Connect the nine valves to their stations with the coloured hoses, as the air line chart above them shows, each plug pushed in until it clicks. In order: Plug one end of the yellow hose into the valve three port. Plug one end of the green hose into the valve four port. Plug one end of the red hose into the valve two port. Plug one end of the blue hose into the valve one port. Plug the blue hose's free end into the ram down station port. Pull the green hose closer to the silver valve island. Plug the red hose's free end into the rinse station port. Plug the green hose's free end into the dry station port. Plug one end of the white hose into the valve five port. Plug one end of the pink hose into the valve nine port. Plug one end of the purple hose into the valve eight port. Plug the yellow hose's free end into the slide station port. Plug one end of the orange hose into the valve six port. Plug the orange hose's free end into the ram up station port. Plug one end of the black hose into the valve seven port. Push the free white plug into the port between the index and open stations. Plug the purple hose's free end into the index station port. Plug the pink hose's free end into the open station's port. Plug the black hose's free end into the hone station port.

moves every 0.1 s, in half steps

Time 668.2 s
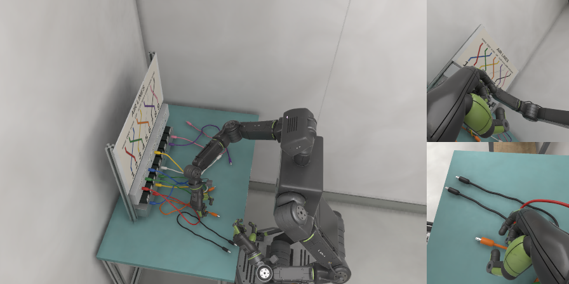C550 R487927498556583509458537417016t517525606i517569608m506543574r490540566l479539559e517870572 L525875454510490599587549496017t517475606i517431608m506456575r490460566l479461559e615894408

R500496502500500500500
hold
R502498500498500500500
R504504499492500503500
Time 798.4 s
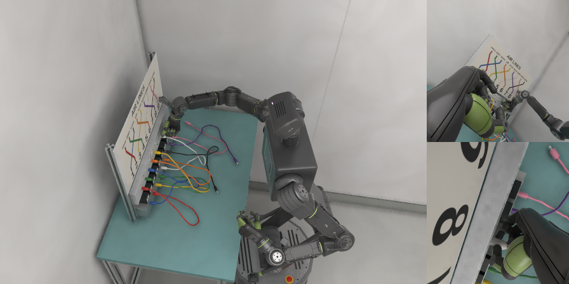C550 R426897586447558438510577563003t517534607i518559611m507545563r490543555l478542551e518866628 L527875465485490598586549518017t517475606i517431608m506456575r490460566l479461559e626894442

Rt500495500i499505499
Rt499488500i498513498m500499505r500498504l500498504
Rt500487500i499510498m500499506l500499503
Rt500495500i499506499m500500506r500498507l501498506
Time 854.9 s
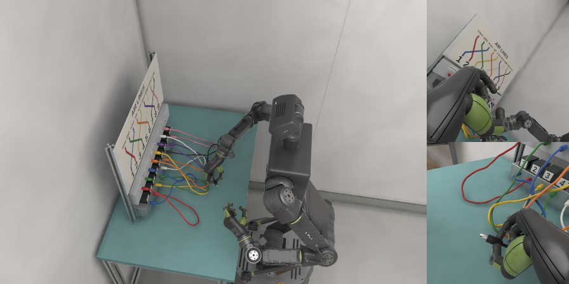C550 R494925534514589457405500468001t518535607i518558609m506545562r490542556l478542551e556888623 L516875473510490599587549496017t517475606i517431608m506456575r490460566l479461559e605894425

hold
R500500500
hold
R502492500499500496500
R504478499498500492500
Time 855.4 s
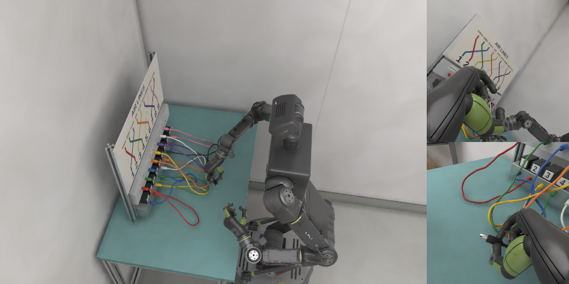C550 R494924534515589457405501468001t518535607i518558609m506545562r490542556l478542551e556888623 L516875473510490599587549496017t517475606i517431608m506456575r490460566l479461559e605894425

R506462499496502489500
R508452498493502483500
R510440498492500479500
R510428498492498479500e467468510
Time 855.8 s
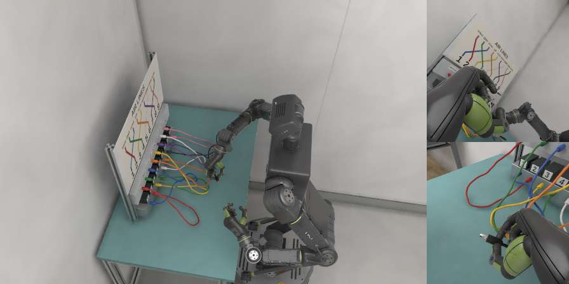C550 R495916533523585453405509469001t518535607i518558609m506545562r490542556l478542551e552884625 L516875473510490599587549496017t517475606i517431608m506456575r490460566l479461559e605894425

R513416504493498477500
R516404511495498476500
R514404532502500477500
R510416561510506480500
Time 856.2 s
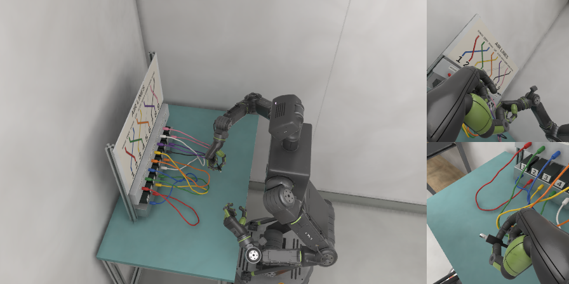C550 R499894536538578450408525469001t518535606i518558609m506545562r490542556l478542551e545874628 L516875473510490599587549496017t517475606i517431608m506456575r490460566l479461559e605894425

R504434587519514480500
R501454602522520477500
R496470609524524477500
R493484611524530477500
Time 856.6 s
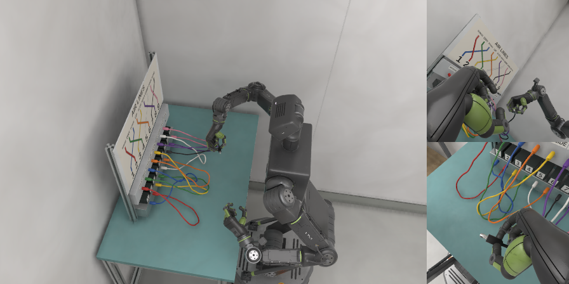C550 R500883557544578456411543487001t518535606i518558609m506545562r490542556l478542551e549862635 L516875473510490599587549496017t517475606i517431608m506456575r490460566l479461559e605894425

R489492612522536477500
R486498609520542478500
R481502601516546479500
R474504599513550483500
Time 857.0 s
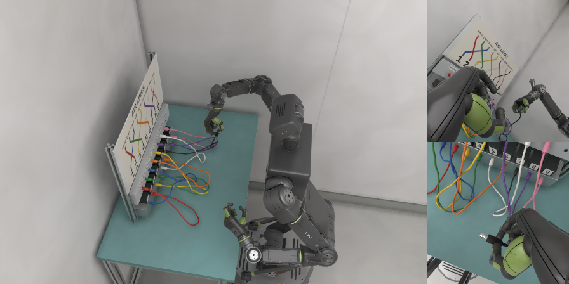C550 R497883581543577453420557521001t518535606i518558609m506545562r490542556l478542551e557855639 L516875473510490599587549496017t517475606i517431608m506456575r490460566l479461559e605894425

R469506592510552488500
R464508586508556490500
R458510577507558493500
R450512569506560497500
